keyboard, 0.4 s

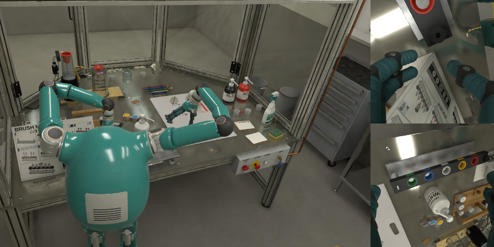R 76 991 1391, -41 91 -2, -85 -39 -34, 126, tips 0 -75 146, 12 74 147, -12 74 147. L -318 1145 1362, -1 100 -7, -3 -7 -100, 36, tips 0 27 145, 12 -26 147, -12 -26 146. Base. Camera 1334, 6 58 81, 99 -11 0

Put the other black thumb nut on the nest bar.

L> a26 r32 w18 k4 q16 j2 middle 0 0 1
